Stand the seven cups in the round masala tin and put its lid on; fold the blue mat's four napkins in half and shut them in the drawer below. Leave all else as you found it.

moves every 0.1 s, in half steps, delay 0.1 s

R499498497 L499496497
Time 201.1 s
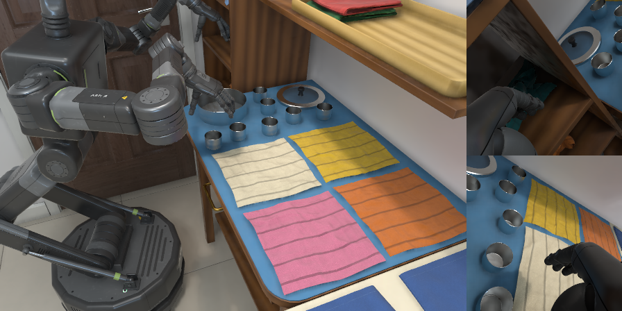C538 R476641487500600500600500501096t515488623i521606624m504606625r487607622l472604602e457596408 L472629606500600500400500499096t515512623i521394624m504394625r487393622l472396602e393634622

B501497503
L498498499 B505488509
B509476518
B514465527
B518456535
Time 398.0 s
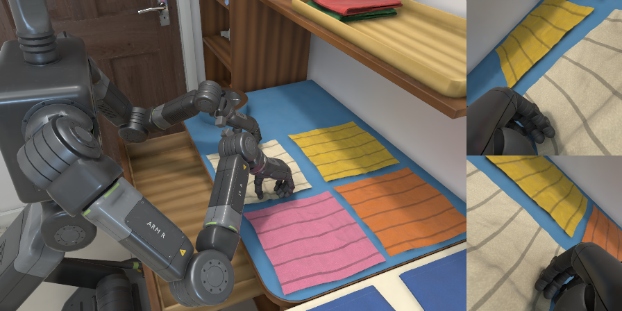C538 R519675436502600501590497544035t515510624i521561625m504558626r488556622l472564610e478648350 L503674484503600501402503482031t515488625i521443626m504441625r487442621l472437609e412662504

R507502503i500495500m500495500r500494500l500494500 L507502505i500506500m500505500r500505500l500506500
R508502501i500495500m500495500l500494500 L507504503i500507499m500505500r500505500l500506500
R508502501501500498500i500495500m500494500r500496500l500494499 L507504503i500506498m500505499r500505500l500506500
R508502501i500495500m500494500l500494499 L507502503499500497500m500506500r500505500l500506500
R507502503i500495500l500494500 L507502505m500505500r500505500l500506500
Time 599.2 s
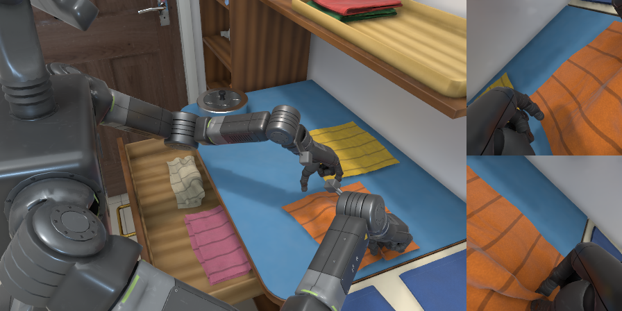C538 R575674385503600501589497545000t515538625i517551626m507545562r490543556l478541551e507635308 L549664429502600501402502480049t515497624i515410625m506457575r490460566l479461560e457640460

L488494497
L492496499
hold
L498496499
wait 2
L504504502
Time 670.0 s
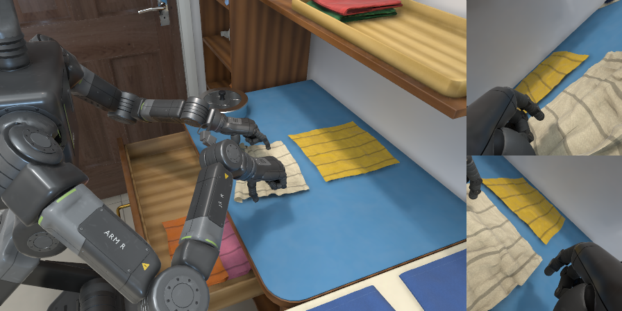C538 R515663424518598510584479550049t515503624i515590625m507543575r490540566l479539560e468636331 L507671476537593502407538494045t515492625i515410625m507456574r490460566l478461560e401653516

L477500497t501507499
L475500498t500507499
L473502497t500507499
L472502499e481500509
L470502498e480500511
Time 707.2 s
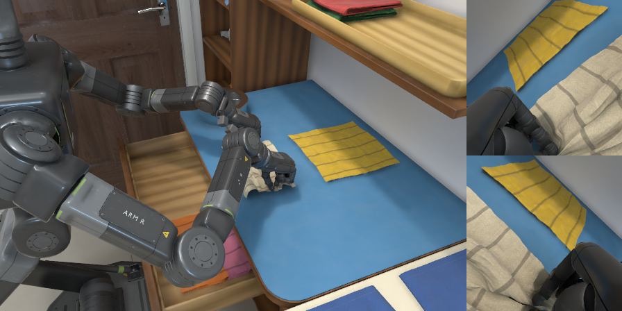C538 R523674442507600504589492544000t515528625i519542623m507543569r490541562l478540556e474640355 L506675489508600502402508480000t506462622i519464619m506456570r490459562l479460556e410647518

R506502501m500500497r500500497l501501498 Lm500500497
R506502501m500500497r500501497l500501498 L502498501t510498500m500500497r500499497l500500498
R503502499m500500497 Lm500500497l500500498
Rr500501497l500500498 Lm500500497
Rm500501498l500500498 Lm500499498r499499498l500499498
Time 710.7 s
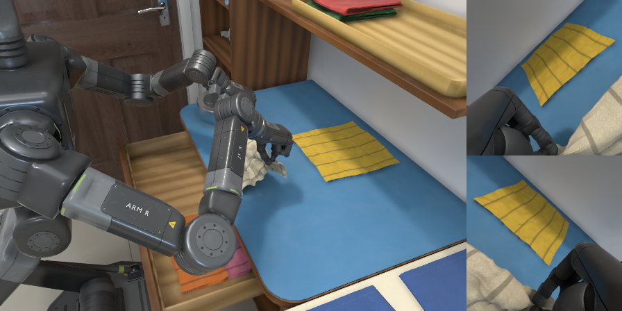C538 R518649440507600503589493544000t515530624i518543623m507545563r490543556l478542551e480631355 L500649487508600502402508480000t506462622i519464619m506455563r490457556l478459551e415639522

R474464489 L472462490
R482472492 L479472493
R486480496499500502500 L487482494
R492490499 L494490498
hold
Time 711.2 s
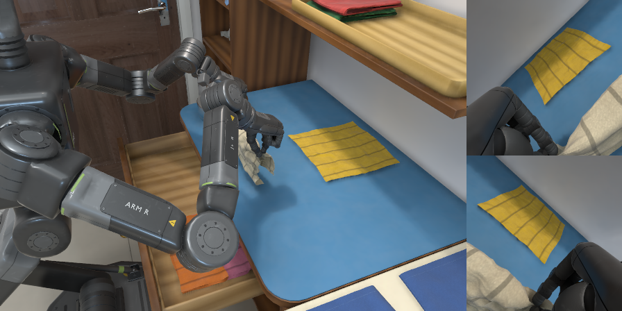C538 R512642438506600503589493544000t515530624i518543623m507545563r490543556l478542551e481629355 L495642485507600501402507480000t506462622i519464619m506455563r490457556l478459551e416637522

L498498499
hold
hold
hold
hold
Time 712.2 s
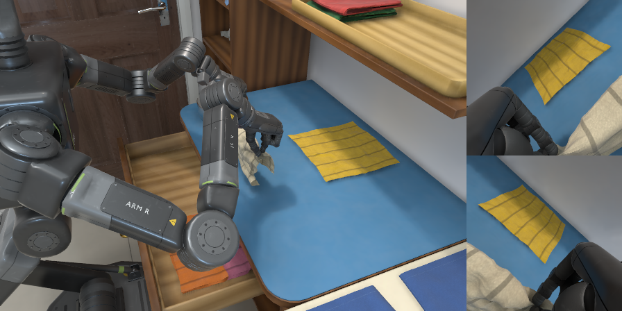C538 R512642438506600503589493544000t515530624i518543623m507545563r490543556l478542551e481629355 L495642485507600501402507480000t506462622i519464619m506455563r490457556l478459551e416637522

hold
hold
hold
hold
hold
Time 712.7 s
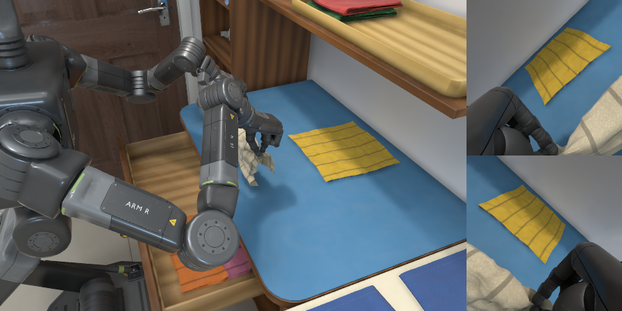C538 R512642438506600503589493544000t515530624i518543623m507545563r490543556l478542551e481629355 L495642485507600501402507480000t506462622i519464619m506455563r490457556l478459551e416637522

hold
hold
hold
hold
hold
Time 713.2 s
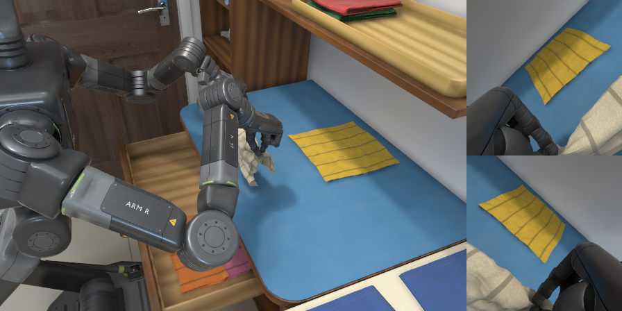C538 R512642438506600503589493544000t515530624i518543623m507545563r490543556l478542551e481629355 L495642485507600501402507480000t506462622i519464619m506455563r490457556l478459551e416637522

hold
hold
hold
B496502500
B487507500
B477514500
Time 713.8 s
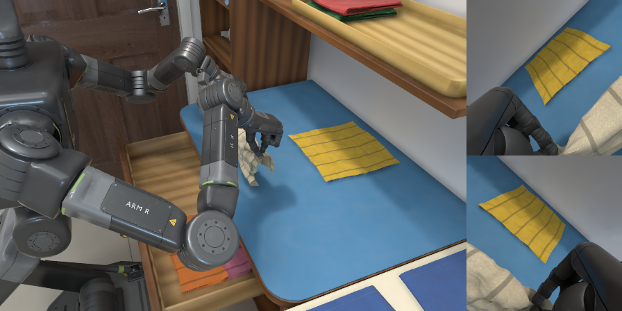C538 R512642439505600503590494544000t515530624i518543623m507545563r490543556l478542551e478629355 L494642485507600501402507480000t506462622i519464619m506455563r490457556l478459551e414637523

B467520500
R489494504499500497500 B458524500
L495498502 B451527500
B448530500
B445532500
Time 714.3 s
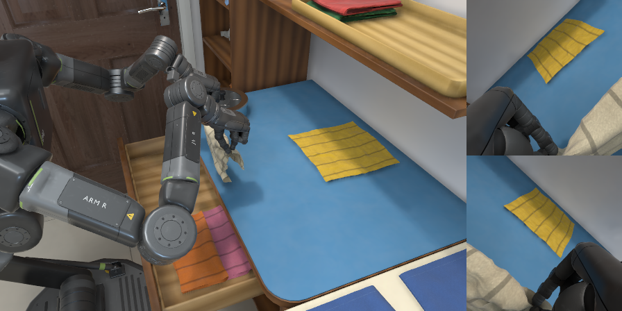C538 R486641443506600503589493544000t515530624i518543623m507545563r490543556l478542551e452629360 L469641490507600501402507480000t506462622i519464619m506455563r490457556l478459551e387637528

B444532500
B447531500
B451529500
B455526500
R503500497 B462521500
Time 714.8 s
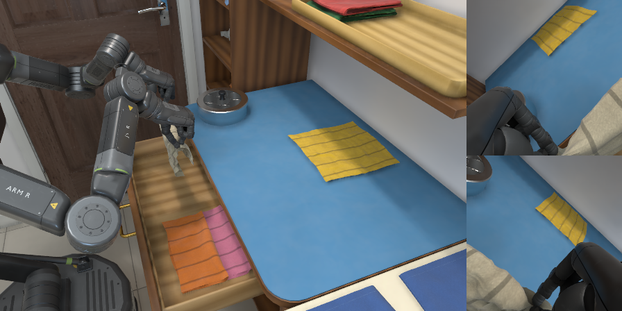C538 R453642450506600503589493544000t515530624i518543623m507545563r490543556l478542551e420629367 L436642497507600501402507480000t506462622i519464619m506455563r490457556l478459551e355637535

B471516500
B481511500
B491505500
hold
hold
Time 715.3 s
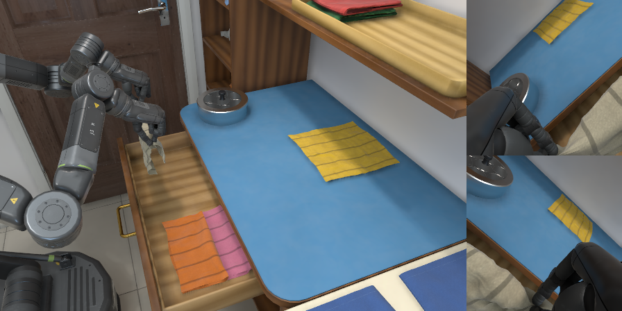C538 R440641453507600503589493544000t515530624i518543623m507545563r490543556l478542551e409629369 L423641499507600501402507480000t506462622i519464619m506455563r490457556l478459551e345637536

hold
hold
hold
hold
hold
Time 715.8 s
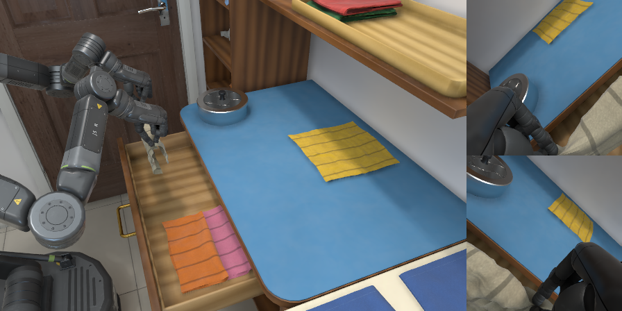C538 R441642453506600503589493544000t515530624i518543623m507545563r490543556l478542551e410629369 L423642499507600501402507480000t506462622i519464619m506455563r490457556l478459551e345637536

hold
hold
R496508498 L496508498
R491522496 L493520497
R485538494499500502500 L491538496499500502500
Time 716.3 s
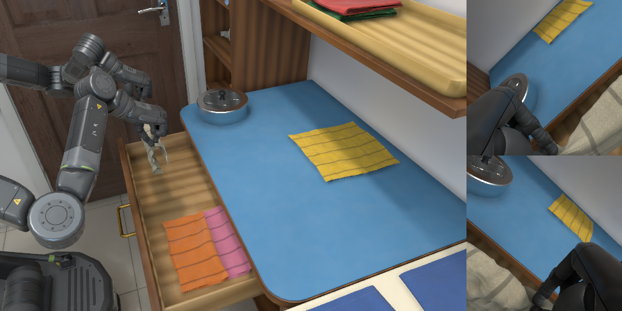C538 R441643452506600503589493544000t515530624i518543623m507545563r490543556l478542551e409630368 L423643499507600501402507480000t506462622i519464619m506455563r490457556l478459551e344638536

R483550495498500504500 L489550495498500504500
R481556494 L487556494
R482554492499500502500 L487554494499500502500
R485542494 L489542495
R489528495499502502500 L493528497499500502500
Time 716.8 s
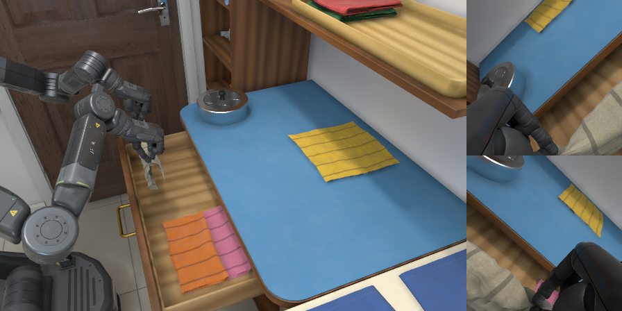C538 R436657451504600502590496544000t515530624i518543623m507545563r490543556l478542551e404637364 L420657498504600501402504480000t506462622i519464619m506455563r490457556l478459551e337644536

R494512499 L496514498
hold
R498498499
hold
hold
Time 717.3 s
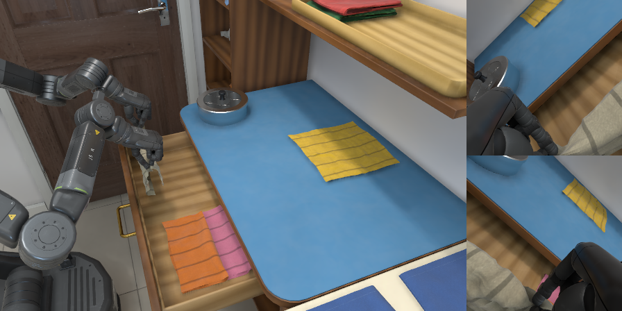C538 R435660451503600501590496543000t515530624i518543623m507545563r490543556l478542551e403638364 L420660497504600500402504480000t506462622i519464619m506455563r490457556l478459551e336645536

hold
hold
hold
hold
hold
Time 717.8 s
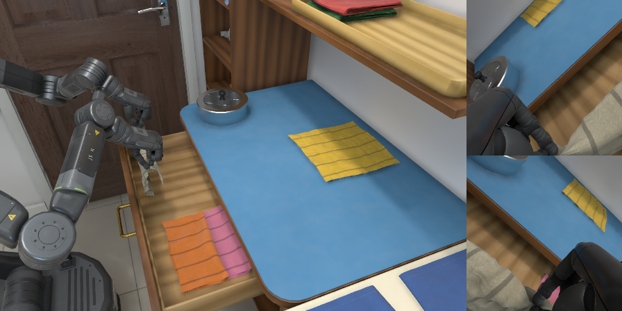C538 R435660451503600501590496543000t515530624i518543623m507545563r490543556l478542551e403638364 L420660497504600500402504480000t506462622i519464619m506455563r490457556l478459551e336645536

hold
R498510499 L496508498
R496524498499498502500 L496522498501502503500
R497542497 L494542498
R497554497501500503500 L494556498501500503500
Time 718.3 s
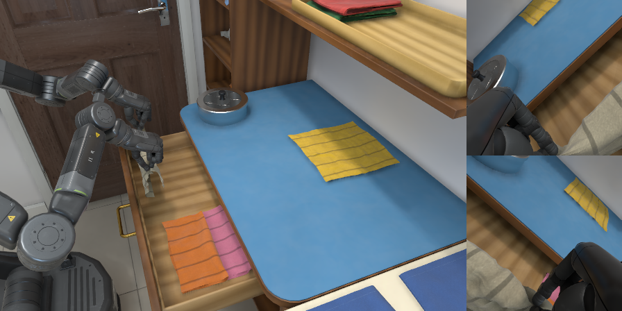C538 R435664450503600501590497544000t515530624i518543623m507545563r490543556l478542551e402639363 L420663497503600501402503481000t506462622i519464619m506455563r490457556l478459551e334646535

R496560498500500504500e486516492 L496560498498500504500
R498556499498500504500e489512495 L500554500
R508544501 L507546503
R517534505 L517536505502500501500
R525528508 L523528508
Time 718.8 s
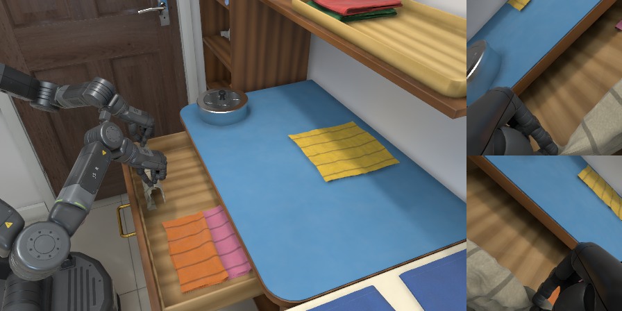C538 R436678451500600500590500544000t515530624i518544623m507545563r490543556l478542551e399643363 L420678498500600500402500481000t506462622i519464619m506455563r490457556l478459551e331650533

R527526509 L527524509500500500500
R528524510 L530524511
R530524511 L530524511
R532524512 L531522509
R532524512 L531524509
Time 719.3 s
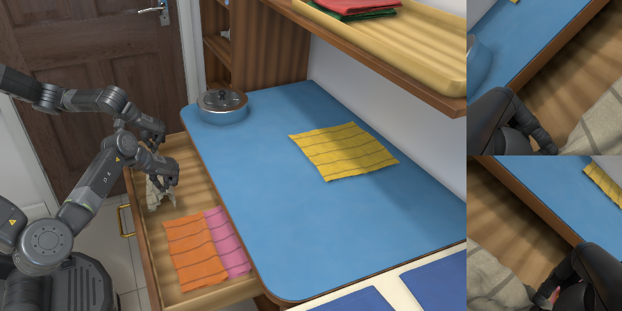C538 R444686453500600500590500544000t515530624i518544623m507545563r490543556l478542551e399644367 L428686500500600500402500481000t506462622i519464619m506455563r490457556l478459551e335650530

R530524511 L530524511
R531524509 L530524511
R531524509 L533524510e521492492
R530522511 L531524509
R528522510 L528522510
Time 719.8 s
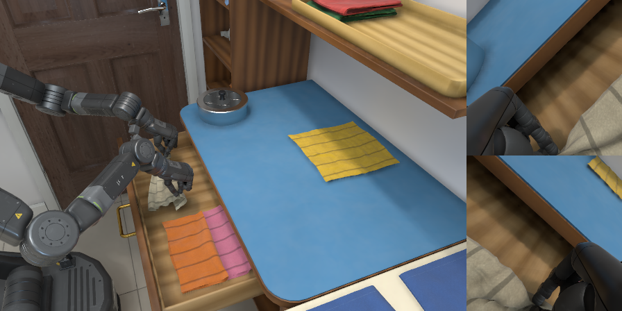C538 R453693456500600500590500544000t515530624i518544623m507545563r490543556l478542551e400644373 L437693503500600500402500481000t506462622i519464619m506455563r490457556l478459551e340649527

R527524509 L527522509501500498500
R523522508502500496500 L523522508502500496500
R517518507502500494500 L517518507501500494500
R510514502502500494500 L509512504501500494500
R506508502 L506508501
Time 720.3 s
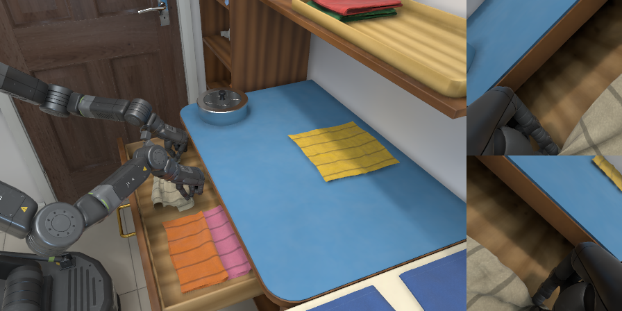C538 R460700459502600501590498544000t515530624i518544623m507545563r490543556l478542551e399644377 L444700506502600501402502481000t506462622i519464619m506455563r490457556l478459551e343649524

R502502501 L503504499501500498500
hold
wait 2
Rt501506499i500499500m500499501r500500501 Lt510501501i499492503m500500501r500500501
Rt500493501i497518505m500499505r500499502l501498502 Lt509514503i496474508m500501505r500502503l500500503
Rt501478501i497537504m500498510r500499505l500499504 L498496499t509529504i495455508m500501509r500503506l501502507
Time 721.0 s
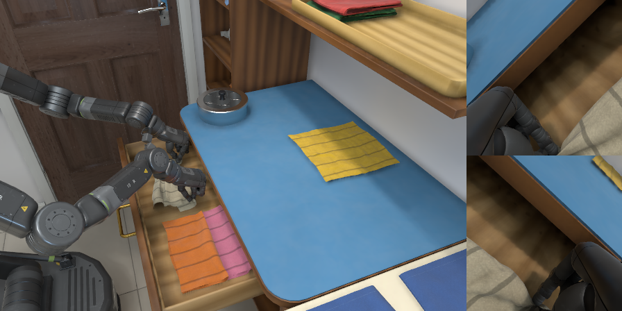C538 R460701459503600502590497544000t514530624i518545623m507545563r490543556l478542551e399645378 L445701506504600501402504481000t506462622i519464620m506455563r490457556l478459551e343650524

Rt500473501i497539502m500500508r500498505l500498505 Lt509533503i496451507m500499508r500502508l500501505
Rm500500506l500499504 Lt504523500i498463499m500500506
Rt500490499i500516498r500500502l500500502 Lm500500504r500500504l500500502
Rm500500502r500500502l501500502 Lm500501502
Ri500504499 Lt500501500
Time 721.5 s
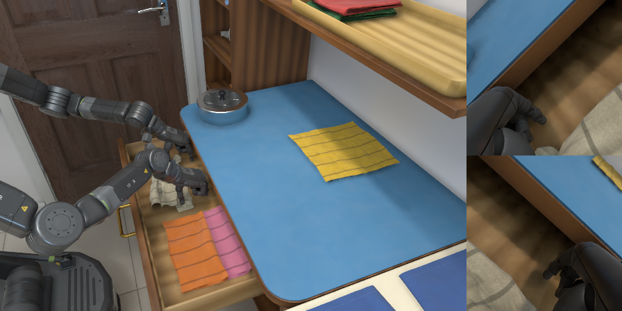C538 R460701459503600502590497544047t515504625i515588626m507544573r490541562l478540557e399645378 L445700506504600501402504481048t515496625i515412626m506456574r490460565l478460558e343650524

Rr500500502 Li500499500
Rr500500502l500500502 Ll500501501
hold
R496496498
Rr500499501 L496496498l501500500
R496496498
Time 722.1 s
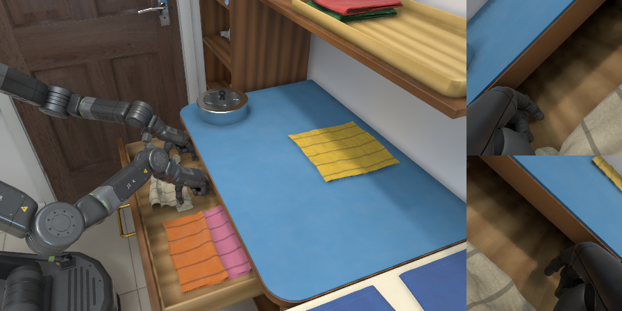C538 R460700459503600502590497544049t515503624i515590625m507544574r490541565l478539559e399645378 L445700506504600501402504481049t515497625i515409626m506456574r490460566l478461559e343650524

R496494498 L496496498
R496494498 L496494498
R494492498 L494492499
R494492498 L492490499
R494490498 L493490497
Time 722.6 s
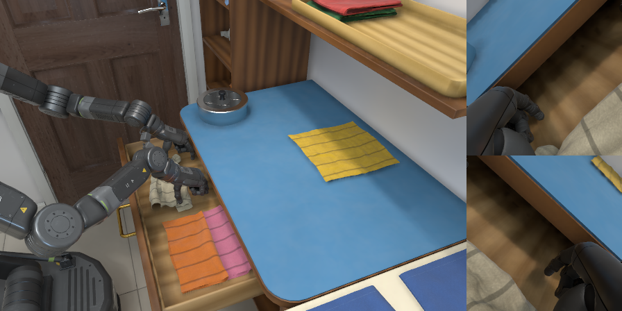C538 R459699458503600502590497544049t515503624i515590625m507544574r490540566l479539560e399645377 L443699505504600501402504481049t515497625i515409626m506456574r490460566l479461559e342650525

R494488498e506494492 L494490498
R493488497 L494490498
R493490497 L494488498
R492490499 L494488498
R494490498 L492490499
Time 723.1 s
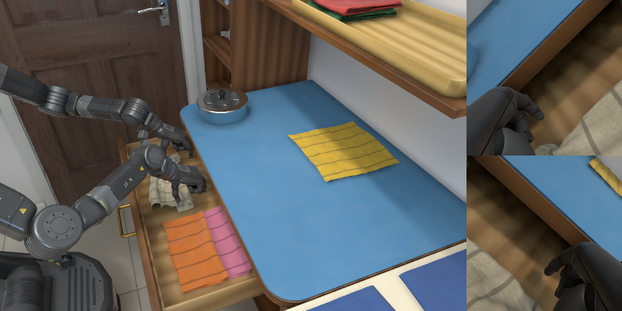C538 R458697458503600502590497544049t515503624i515590625m507544574r490540566l479539560e400644375 L442697505504600501402504481049t515497625i515409626m506456574r490460566l479461559e341650525

R494490498 L493490497
R493490497 L494488498
R493490497 L494488498
R494488498 L494488498
R494488498 L493490497
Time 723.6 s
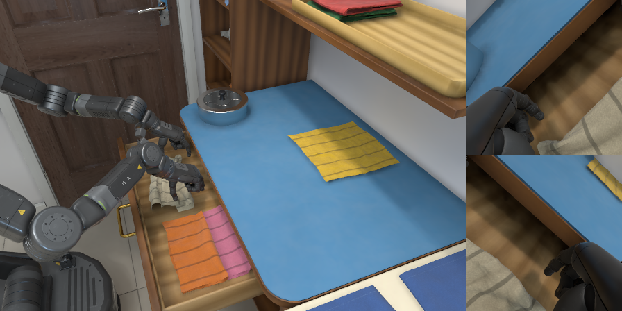C538 R456695458503600502590497544049t515503624i515590625m507544574r490540566l479539560e400644374 L441694504504600501402504481049t515497625i515409626m506456574r490460566l479461559e340650526

R494488498 L493490497
R493488497 L493486497
R489482495 L490482498
R483474493 L485474496
R479462493 L477462492
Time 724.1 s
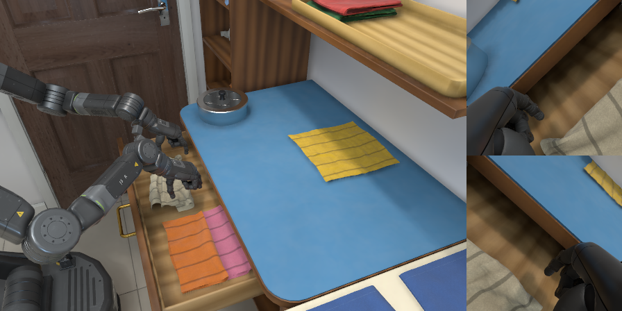C538 R454691457503600502590497544049t515503624i515590625m507544574r490540566l479539560e400643371 L438691504504600501402504481049t515497625i515409626m506456574r490460566l479461559e339650528

R475454492 L473454491
R473452491 L473454491
R472454490 L473454491
R473454491 L474452489
R475458492e507486488 L476458490e498488514
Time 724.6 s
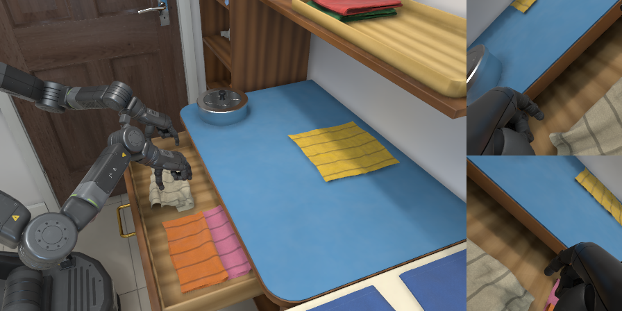C538 R447679454503600502590496544049t515503624i515590625m507544574r490540566l479539560e401642367 L431678501504600501402504481049t515497625i515409626m506456574r490460566l479461559e337648531

R481466494 L481466494
R489478495 L486478496
R494490498
hold
hold
